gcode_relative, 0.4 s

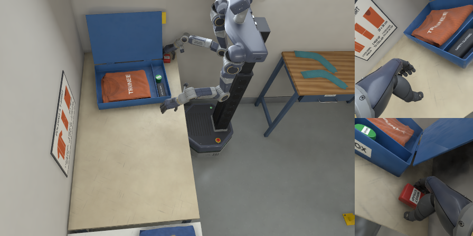R 381 -302 819, 3 0 -100, 100 -3 3, 72, tips 15 3 124, 21 90 126, 5 90 125, -13 91 122, -27 91 109. L 431 269 927, 0 0 -100, -98 17 0, 63, tips 15 -8 125, 21 -86 126, 4 -85 126, -13 -86 122, -28 -88 109. Base. Camera 643 1292 2462, -14 -52 -84, -99 11 10

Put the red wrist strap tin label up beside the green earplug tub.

T1 G91 G1 X-12.2 Y0.4 Z0.1 A-0.1 B0.7 C-0.1 S72.0
T2 G91 G1 X0.0 Y0.0 Z0.0 A0.0 B0.0 C0.0 S62.8
